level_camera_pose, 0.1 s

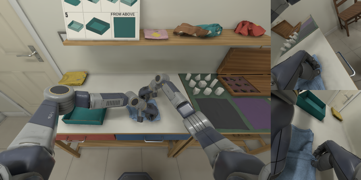R 68 628 497, 10 99 -3, -96 11 27, 9, tips 15 32 125, 21 57 125, 4 56 126, -13 55 122, -28 57 109. L 100 627 348, 3 100 0, -99 3 -14, 3, tips 15 -36 125, 21 -53 126, 4 -56 125, -13 -51 122, -27 -53 110. Base. Head 0 46. Camera 1446, 0 72 70, 100 0 0
R517657374510599497404511527009t500500500i500500500m500500500r500500500l500500500 L525657337503600500401503486003t500500500i500500500m500500500r500500500l500500500 B500500500 E500500

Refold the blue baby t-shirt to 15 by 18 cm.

R517658374510599497404511527000t500505499i500495500m500495500r500495500l500495500 L525657337502600500401502486000t500494499i500506498m500505500r500504499l500504500 E500499
